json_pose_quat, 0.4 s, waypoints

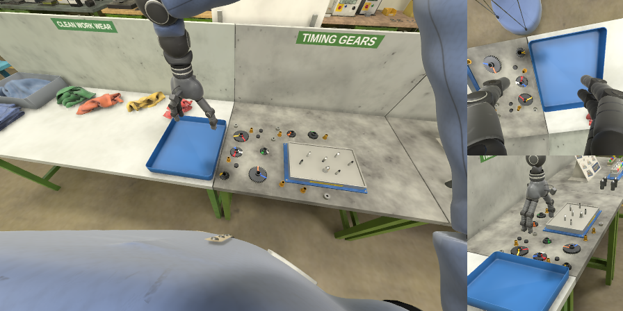R 511 335 293, 0 0 -100, 3 100 0, 134, tips 0 -79 177, 15 78 178, -15 78 178. Base. Camera 124 26 707, 55 21 -81, 35 -93 0
{"arm": {"position": [0.511, 0.335, 0.293], "rotation": [0.002, -0.015, -1.000, 0.000], "gripper": 0.134, "thumb": [0.000, -0.079, 0.177], "index": [0.015, 0.078, 0.178], "middle": [-0.015, 0.078, 0.178]}, "base": [0.000, 0.000, 0.000]}

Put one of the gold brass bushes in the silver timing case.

{"arm": {"position": [0.525, 0.302, 0.232], "rotation": [0.003, -0.105, -0.995, 0.000], "gripper": 0.106, "thumb": [0.000, -0.068, 0.177], "index": [0.015, 0.059, 0.178], "middle": [-0.015, 0.059, 0.178]}, "base": [0.000, 0.000, 0.001]}
